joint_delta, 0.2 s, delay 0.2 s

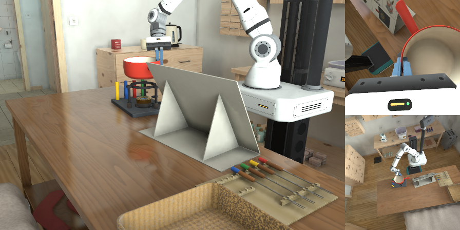R joints 59 26 108 26 65 -133, 368 -331 216, 20 44 -87, 86 -51 -5, 4. Torso joints 513. Base. Camera 1126 914 449, -53 -79 -31, -83 55 1

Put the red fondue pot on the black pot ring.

R509497512518489469496 B500500500
